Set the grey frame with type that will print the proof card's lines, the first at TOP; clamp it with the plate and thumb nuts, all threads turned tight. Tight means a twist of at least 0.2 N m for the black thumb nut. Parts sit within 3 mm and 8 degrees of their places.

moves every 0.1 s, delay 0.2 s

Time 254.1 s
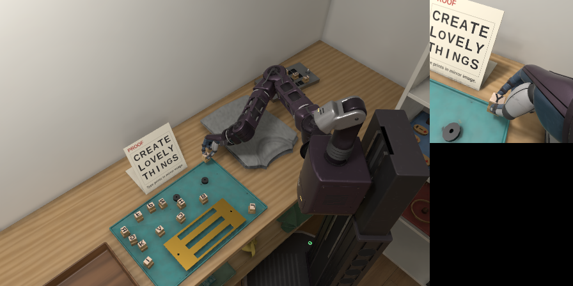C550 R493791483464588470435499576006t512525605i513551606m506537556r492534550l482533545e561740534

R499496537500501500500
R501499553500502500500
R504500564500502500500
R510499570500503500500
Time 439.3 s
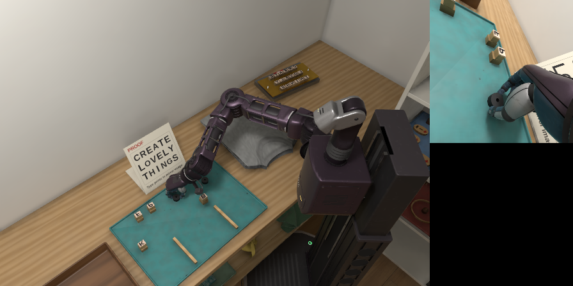C550 R465804443500600500400500499014t513520605i513557606m505536562r492534555l482533550e519741502

R501495499t500508498i501492498m500500497r500500497l501500498
R501490499
R501482499t501509498i501491498m500500497l501500498
R501477499m500500497r500500498l500500498
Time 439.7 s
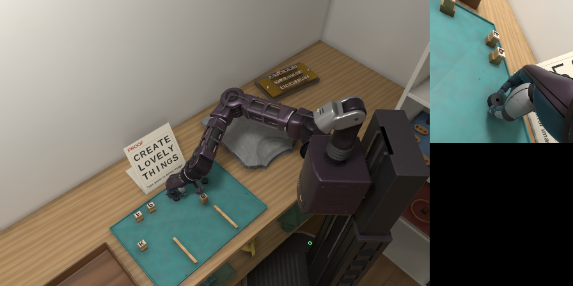C550 R466804443500600500400500499012t513522605i513556606m505536561r492534554l482533550e519741502

R501475499r500500498l500500498e501484503
R501475500m500500497r500500498l500500498e501483503
R503478504
R506482510t500508498m500500498r500501498l500501498
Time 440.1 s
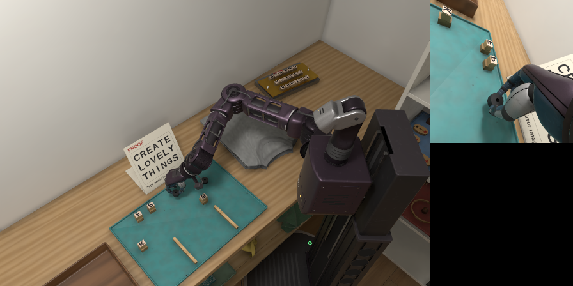C550 R466795443500600500400500499011t513522605i513555606m505536557r492533551l482533547e519737503

R511485521
R518488531
R526490545500501500500m500501499r500501499l500501499
R533492556500503500500e547495546
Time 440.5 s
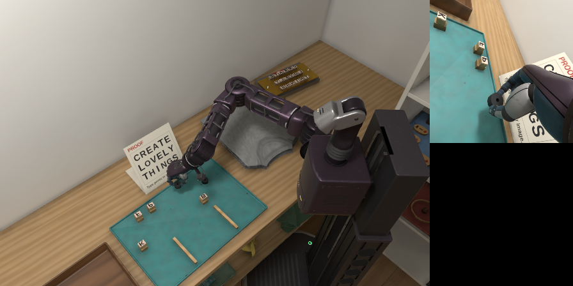C550 R468789447500600500400500499011t513522605i513555606m505536555r492534549l482533545e522732508

R538495562500504500500
R540498562500504499500
R542500561500505499500
R542500560501507499500
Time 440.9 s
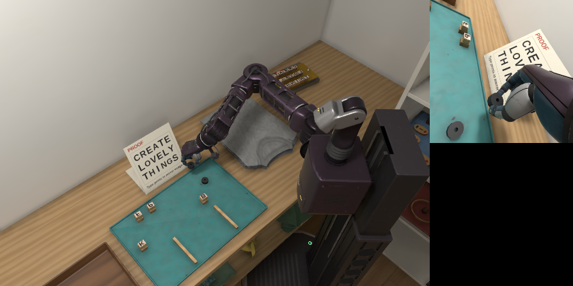C550 R481786470499600500400499503012t513522605i513555606m505537554r492535549l482534544e539731524

R542500560501509500500
R542500559500510500500
R541500560500511499500
R540500561500513499500e573510501
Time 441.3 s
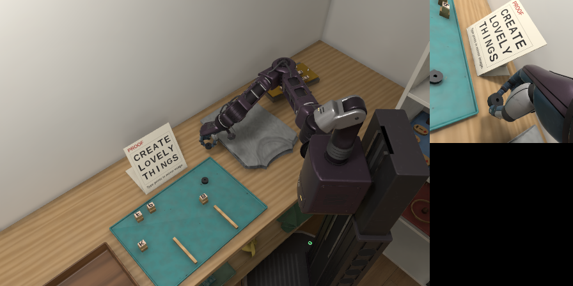C550 R497786494499600500401499512012t513522605i513555606m505537554r492535549l482534544e567733536

R539500562501515499500e567513495
R538501562501516500500
R537500562500516499500
R536500563500517499500
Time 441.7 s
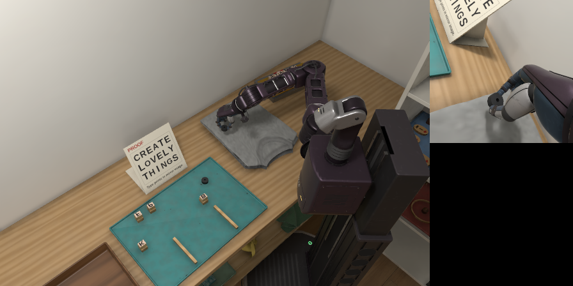C550 R513786518500600500405500530012t513522605i513555606m505537554r492535549l482534544e595737538

R536500563500518500500e538503486
R536500563501518500500e534505486
R538500562501518500500e527504487
R539500561501518499500e521503489
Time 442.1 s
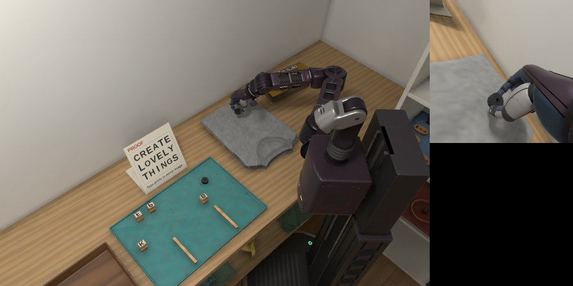C550 R528786542500600499414500551012t513522605i513555606m505537554r492535549l482534544e614739532

R540500559501518499500
R541500559501518500500
R543503557501517500500
R544507554501517500500e506504496
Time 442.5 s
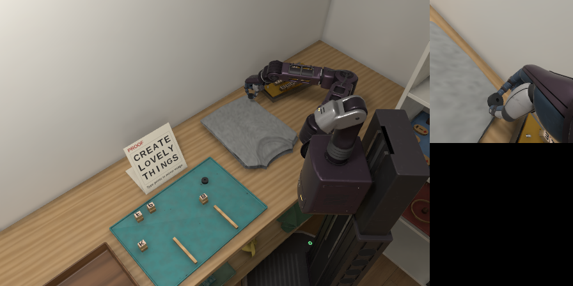C550 R543786566500600500428500570012t513522605i513555606m505537554r492535549l482534544e623741528

R538511545501514499500e502507498
R530513536501511499500e499506500
R519511524501507499500
R510507514501505500500
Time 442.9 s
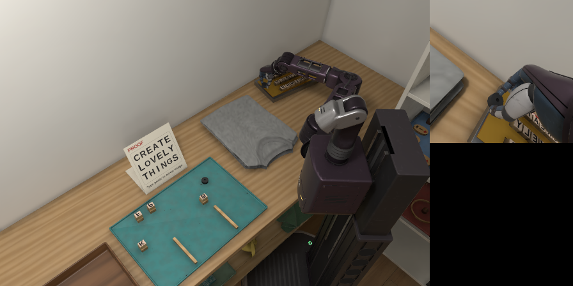C550 R558788584500600499443500582012t513522605i513555606m505537554r492535549l482534544e627742525

R504504506
hold
hold
hold
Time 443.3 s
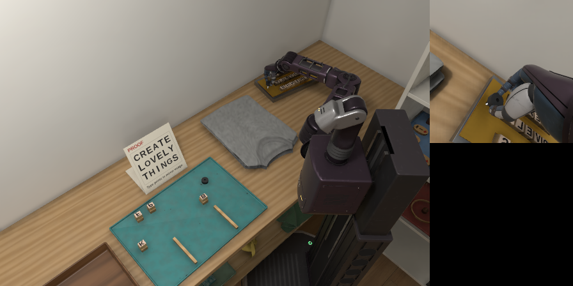C550 R564792591500600500449500586012t513522605i513555606m505537554r492535549l482534544e626742526

hold
R498499498
R497499498
hold
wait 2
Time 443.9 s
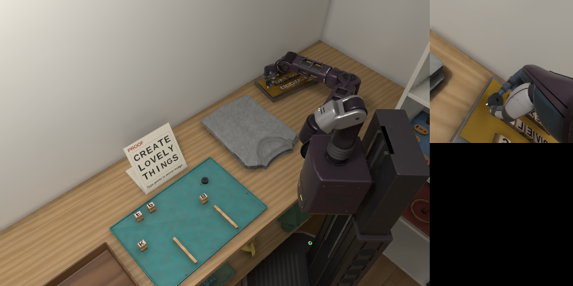C550 R564792591500600500449500586012t513522605i513555606m505537554r492535549l482534544e626742526

R499500499
R499502499
R499504499
R500505499
R500505499
R500505499
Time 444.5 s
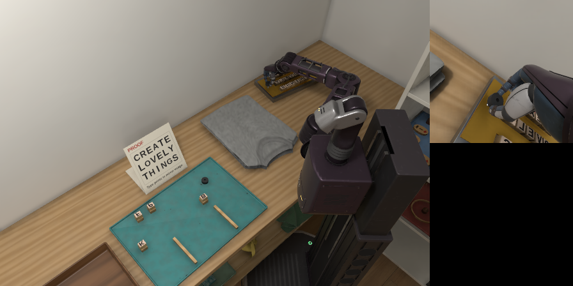C550 R564793591500600500449500586012t513522605i513555606m505537554r492535549l482534544e626742526

R499505499
R499505499
R499505499t502508498i501491497r499501499
R499505499
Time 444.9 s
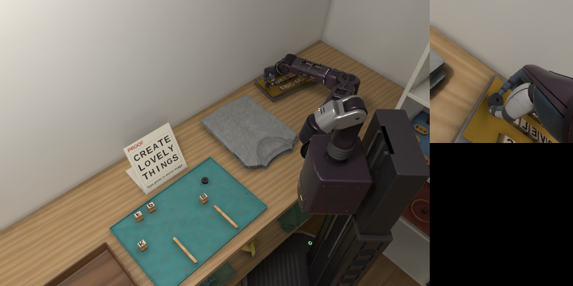C550 R564795591500600500449500586012t513522605i513555606m505537554r492535549l482534544e626743526

R499504499
R499499499
hold
hold
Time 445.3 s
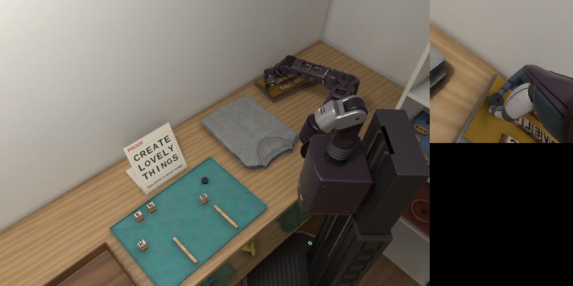C550 R564797591500600500449500586012t513522604i513555605m505537554r491536548l482534544e625743526

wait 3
R500500497t500507499i501493499
R501500496t500503500i500497500
R502500495t500499500i500501500
R503501494t500496500i500501499
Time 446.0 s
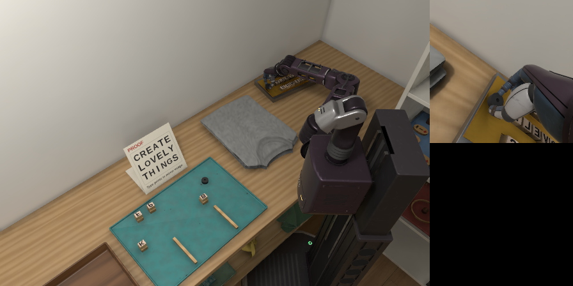C550 R564796591500600500449500586012t513522604i513555605m505537554r491536548l482534544e626743526

R503501493t501493500i501502499
R504500494t500492500i501505499m500499503r500500501l500499502
R509500496i501503500m500500505r500500503l501498503
R514500498i500501500m500500505r500498505l500499505
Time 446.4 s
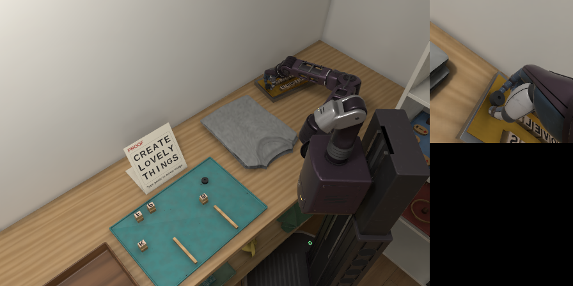C550 R565797590500600501449499586018t513519604i512562605m505537554r491536548l482534544e627743525

R516500495i500499500m500500505r500500503
R514500490i500496500r500500502
R507500485i500494500r500500502
R500500482i501492500m500500501l501500501
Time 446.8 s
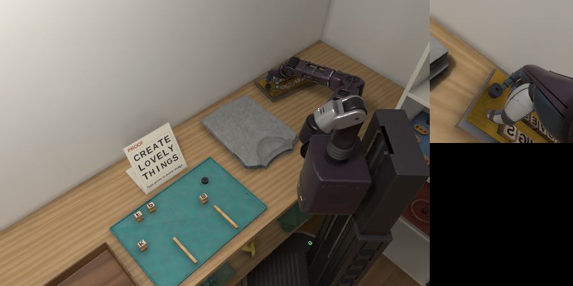C550 R569797589500600500449499586027t513514604i513570605m505537560r491535552l482533548e630743523

R492500483499500500500i502491500
R485500486i503492499r500500501
R480500493i502496500
R480500501i501501500e489504508
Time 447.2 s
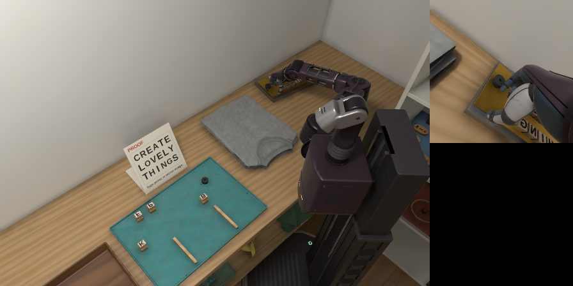C550 R571797583500600500450500586024t513513604i511564605m505537562r491535554l482533550e634743520

R486500509i500503501r500499501
R492500513i500505501
R500500515i499506501
R506500515i498507500
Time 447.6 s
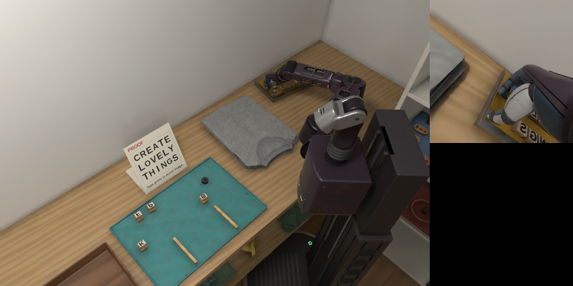C550 R564797583500600500449500586022t513514604i514560605m505537562r491534555l482533550e630744523

R514500512i498508500
R519500506i498504500
R518499496i498500500
R514499489
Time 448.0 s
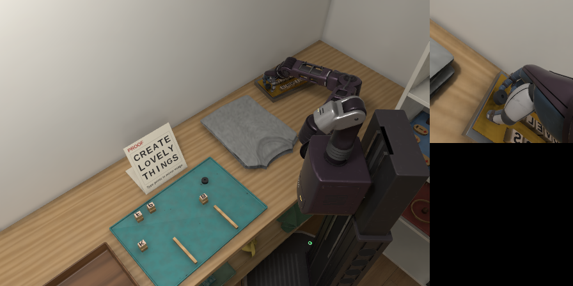C550 R565797589500600499449500586026t513514604i514568605m505537562r491534555l482533550e628743524

R506500484i499497500
R499500483i500496500
R492500484i501494500
R485499487i502493500
